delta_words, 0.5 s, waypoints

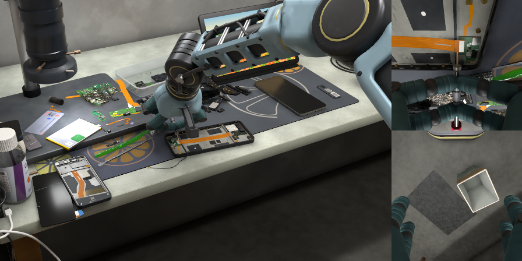R 598 494 573, 0 100 0, -96 0 29, 112, tips 19 -66 131, 19 66 131, -19 66 131, -19 -66 131. L -43 535 861, -17 85 50, -94 1 -33, 0, tips 18 6 106, 19 -6 106, -19 -6 107, -19 6 107. Camera 555, 1 54 84, 100 -1 0

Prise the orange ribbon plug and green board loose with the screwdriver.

R right 0 L right 1 up 3 near 3 tipaway 8 tipleft 3t500492493i500511492m500512492r500486483
